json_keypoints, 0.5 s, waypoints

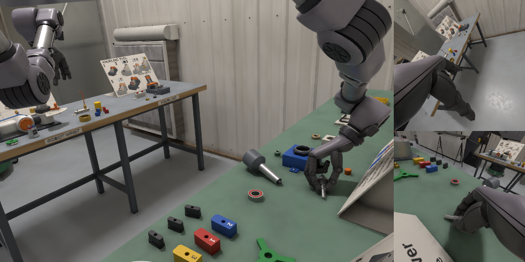R 125 -512 19, -37 18 -91, 44 90 0, 10, tips 15 35 124, 21 58 125, 5 61 125, -11 40 64, -27 37 58. L 574 244 294, 0 0 -100, -100 0 0, 96, tips 15 12 123, 26 -105 124, 5 -106 125, -16 -106 122, -40 -102 103. Base. Camera -506 -151 455, 93 -6 -36, -10 -99 -8
{"right": {"points": [169.1, -534.1, 128.1, 118.2, -525.4, 18.8, 131.2, -498.8, 18.9], "thumb": [15.1, 35.0, 124.1], "index": [21.4, 58.3, 125.3], "middle": [5.0, 60.7, 125.2], "ring": [-11.3, 40.1, 64.1], "little": [-27.0, 37.4, 58.2]}, "left": {"points": [573.9, 244.4, 413.8, 515.9, 244.4, 293.8, 631.9, 244.4, 293.8], "thumb": [15.0, 12.0, 123.1], "index": [25.9, -105.4, 124.4], "middle": [5.0, -106.2, 125.3], "ring": [-16.1, -106.3, 121.7], "little": [-39.7, -102.0, 103.2]}, "base": [0.0, 0.0, 0.000]}

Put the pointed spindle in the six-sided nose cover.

{"right": {"points": [190.1, -488.3, 158.6, 140.8, -477.3, 49.3, 149.0, -459.0, 49.3], "thumb": [18.8, 61.2, 112.9], "index": [20.4, 45.2, 119.2], "middle": [5.0, 47.0, 118.3], "ring": [-11.4, 40.1, 58.2], "little": [-27.1, 37.5, 54.7]}, "left": {"points": [574.0, 244.3, 414.0, 516.1, 244.2, 294.0, 632.1, 244.3, 294.0]}, "base": [-0.1, 0.0, 0.000]}
